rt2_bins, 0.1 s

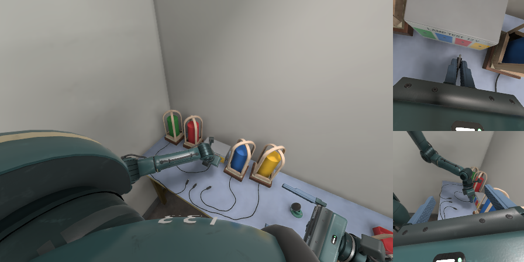R 331 -85 274, 14 99 -7, 90 -10 43, 110. L 516 196 55, 46 0 -89, 1 -100 0, 10. Base. Head 31 42. Camera 101 43 675, 64 39 -67, 52 -85 0

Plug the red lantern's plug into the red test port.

0 128 128 128 128 128 128 0 131 128 128 128 128 128 255 128 128 128 128 128
